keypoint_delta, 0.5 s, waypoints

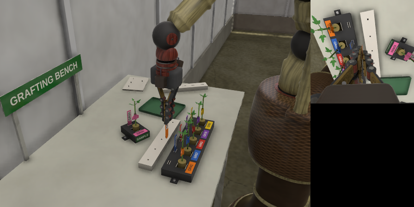R 32 516 855, 1 100 0, -87 1 50, 1. Base. Camera 669, -1 48 88, 100 1 0

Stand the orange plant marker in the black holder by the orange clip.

R506521416495499504501499495 B500500500
